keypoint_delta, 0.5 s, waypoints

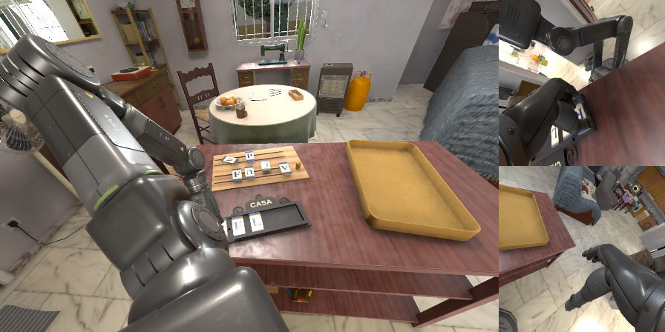R 424 153 26, 0 100 0, 88 0 47, 96, tips 15 -12 123, 21 106 124, 4 106 125, -13 107 122, -28 104 102. L -156 510 314, 19 98 2, -19 1 98, 20, tips 15 -22 124, 15 -70 125, 6 -44 74, -10 -41 66, -21 -39 59. Base. Head 62 38. Camera 1340, -5 64 77, 100 8 0

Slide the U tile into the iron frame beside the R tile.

R501500500499500501499501500 L559501511500501496498501505t500499500i500498500m500500501r500501500l500500501 B500500500 E499500
